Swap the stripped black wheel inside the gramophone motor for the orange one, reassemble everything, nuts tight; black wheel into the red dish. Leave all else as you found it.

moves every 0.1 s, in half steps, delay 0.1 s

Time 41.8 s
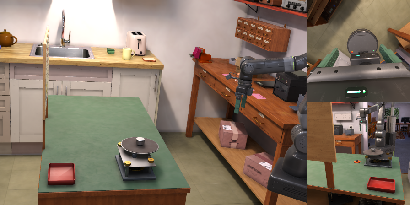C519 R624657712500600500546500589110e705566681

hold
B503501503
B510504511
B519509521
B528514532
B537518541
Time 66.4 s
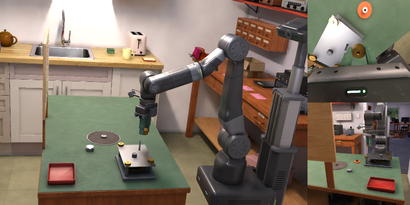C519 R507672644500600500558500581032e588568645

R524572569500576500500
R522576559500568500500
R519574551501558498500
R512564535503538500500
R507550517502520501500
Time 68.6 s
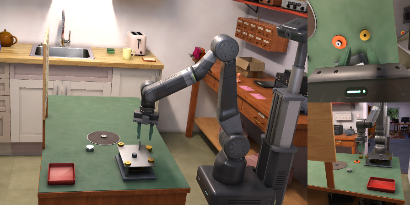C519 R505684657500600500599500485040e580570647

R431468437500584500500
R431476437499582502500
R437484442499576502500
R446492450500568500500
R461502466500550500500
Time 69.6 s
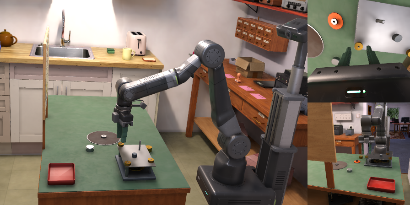C519 R482678636500600500545500411040e564576638

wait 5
R503498500
hold
hold
R503514500
R503530500502498501500
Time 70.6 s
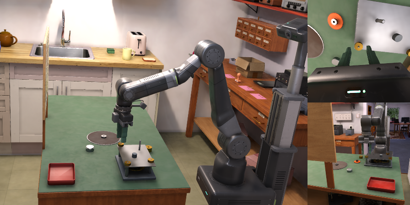C519 R482679636500600500544500410040e564576638

R502532501
R502522501
R503510500
R503502500
hold
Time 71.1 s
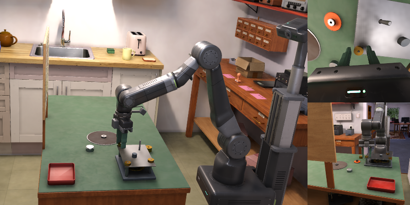C519 R482685636500600500545500411040e561577638

R502498501500500500469
hold
hold
hold
hold
hold
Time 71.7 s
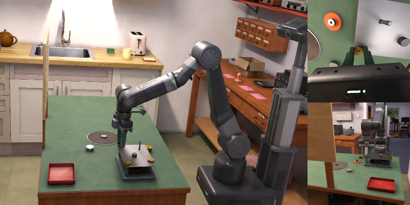C519 R482685636500600500545500411023e561577638

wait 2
R501498498499454502500
R501498498500408500500
R501498498500394500500
R503498500500392500500
R503498500500392500500
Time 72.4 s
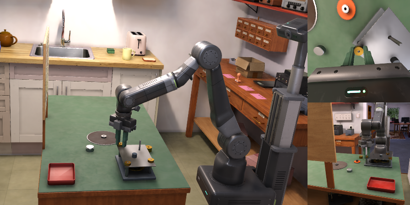C519 R482685636500600500590500456023e561577638

R503498500500392500500
R503498500500392500500
R503498500500392500500
R503498500500392500500
R503498500500392500500
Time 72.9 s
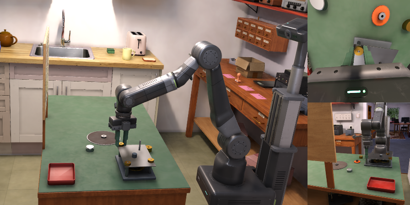C519 R482685636500600500583500555023e561577638

R503498500500392500500
R503498500500392500500
R503498500500392500500
R503498500500390500500
R504498501500390500500
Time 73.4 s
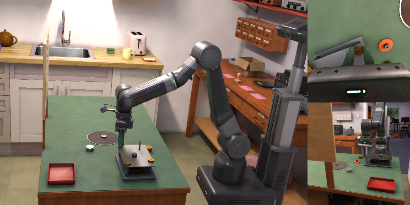C519 R482685636500600500494500600023e561577638

R504498501501392498500
R504498501501392498500
R504498501500392500500
R504498501500392500500
R504498501500392500500
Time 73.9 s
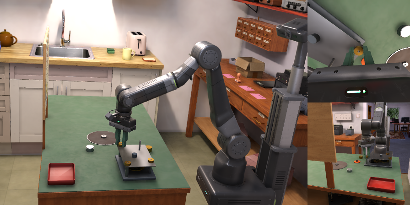C519 R482685636500600500411500546023e561577638

R503498503500392500500
R503498503500392500500
R503498503500392500500
R502498501500392500500
R502498501502392501500
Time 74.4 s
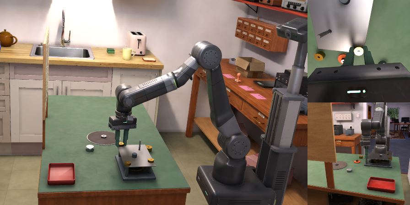C519 R482685636500600500416500446023e561577638

R502498501502392501500
R502498501500392500500
R502498501500398500500
R502498501500438500500
R502498501500480500500
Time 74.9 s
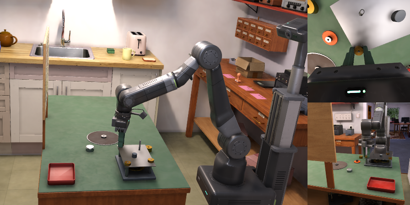C519 R482685636500600500496500400023e561577638

hold
hold
R502498501502500501510
R502498501502500501509
hold
R503500500500500500500
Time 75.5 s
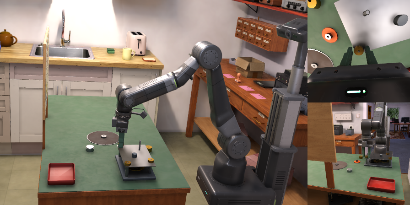C519 R482685636500600500500500400033e561577638

R503500500500508500500
R503498500500546500500
R503498500500586500500
R502498501500604500500
R502498501500608500500
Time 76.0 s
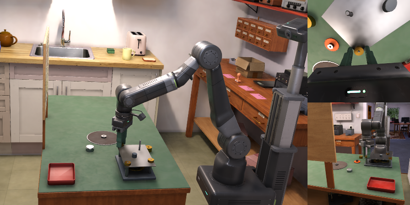C519 R482685636500600500457500410032e561577638

R502498501500608500500
R503500500500608500500
R503500500500608500500
R503498500500608500500
R502498501500608500500
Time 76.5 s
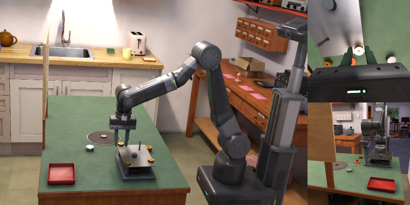C519 R482685636500600500400500491032e561577638

R502498501500608500500
R503498500500608500500
R503498500500608500500
R503500500500608500500
R500500500500610500500
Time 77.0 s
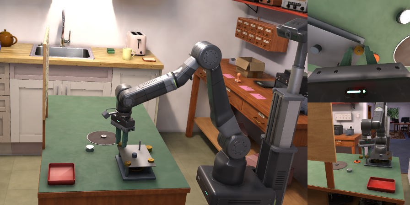C519 R482685636500600500442500582032e561577638

R500498500500610500500
R503498500500608500500
R504498501500608500500
R503498500500608500500
R502498501500608500500
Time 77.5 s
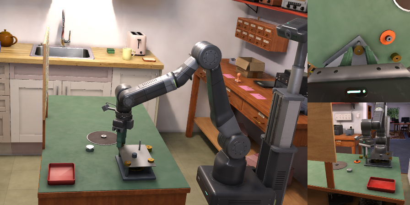C519 R482685636500600500542500591032e561577638

R502500501500608500500
R503500500500608500500
R503498500500608500500
R502498501502608501500
R502498501502608501500
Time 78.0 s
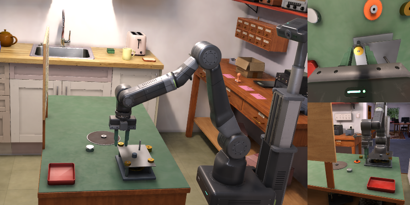C519 R482685636501600500599500510032e561577638

R503498500499608502500
R503498500499608502500
R502498501500608500500
R500498500500600500500
R503498500500562500500
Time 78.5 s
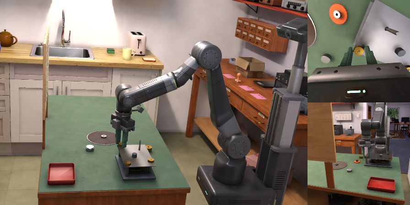C519 R482685636500600500560500420032e561577638

R503500500
hold
R502498501500500500477
hold
hold
hold
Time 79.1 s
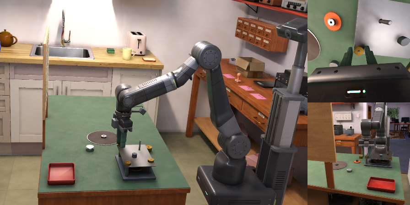C519 R482685636500600500545500411032e561577638

hold
hold
R502498501502492501500
R503498500502454501500
R503498500500414500500
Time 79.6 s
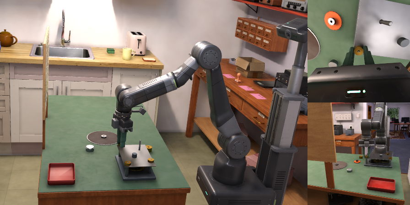C519 R482685636500600500551500414024e561577638

R503498500500396500500
R502498501500392500500
R502498501500392500500
R502498501500392500500
R503498500500392500500
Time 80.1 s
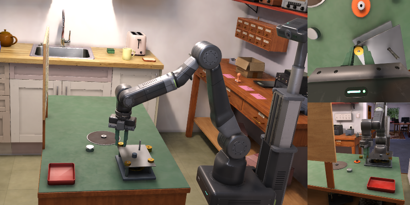C519 R482685636500600500600500496024e561577638

R503498500500392500500
R503498500500392500500
R503498500500392500500
R503498500500390500500
R503498500500390500500
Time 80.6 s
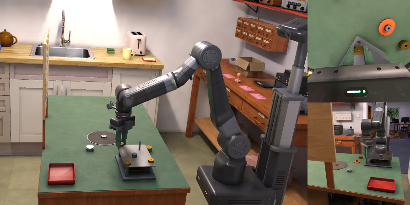C519 R482685636500600500554500584024e561577638

R502498501500392500500
R502498501500392500500
R503498500500392500500
R503498500500392500500
R503498500500392500500
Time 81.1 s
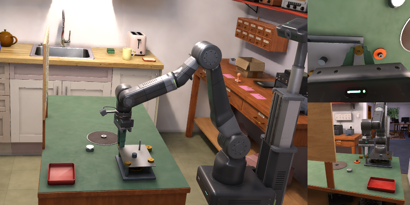C519 R482685636500600500454500589024e561577638

R503498500500392500500
R502498501500392500500
R502498501500392500500
R502498501500392500500
R503498500500392500500
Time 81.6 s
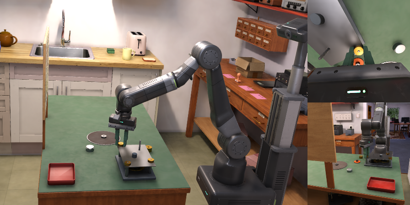C519 R482685636500600500400500506024e561577638

R503498500500392500500
R503498500500392500500
R502498501500392500500
R502498501500390500500
R502498501500390500500
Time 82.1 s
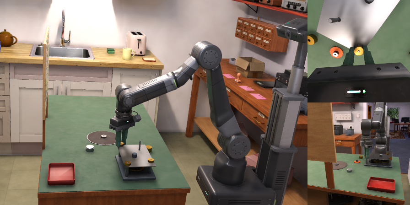C519 R482685636500600500444500417024e561577638

R502498501500400500500
R502498501500438500500
hold
hold
hold
